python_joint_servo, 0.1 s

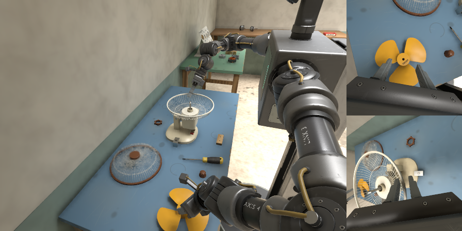R joints 78 51 -84 124 -58 -17 -32, 496 -182 207, 32 45 -83, 22 -89 -40, 24. L joints 69 94 -120 132 -12 -24 -109, 317 422 92, 46 -24 -86, -47 -88 0, 64. Torso joints 749. Base. Camera 206 800 728, 32 -78 -55, -93 -36 -3
right.servo_j([1.358, 0.881, -1.462, 2.168, -1.018, -0.300, -0.567])
right.gripper.move(0.024)
left.servo_j([1.199, 1.635, -2.090, 2.297, -0.211, -0.417, -1.901])
left.gripper.move(0.064)
torso.move(0.749)
base.move(0.000, 0.000, 0.000)

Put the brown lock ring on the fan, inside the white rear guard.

right.servo_j([1.375, 0.890, -1.454, 2.174, -1.032, -0.280, -0.557])
